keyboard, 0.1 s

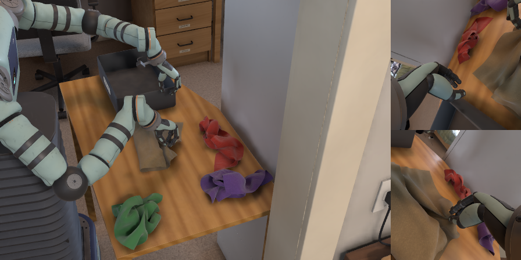R -90 1017 1191, 0 100 0, 91 0 42, 0, tips 13 36 103, 21 43 105, 4 44 104. L -97 964 1409, -17 99 2, -98 -17 9, 15, tips 13 -26 104, 18 -53 105, 3 -53 105. Base. Camera 1877, 0 63 78, 100 0 0

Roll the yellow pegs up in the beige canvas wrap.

L> d1 f5 s6 q2 l1 z3 thumb 0 2 0 index 0 -2 0 middle 0 -2 0
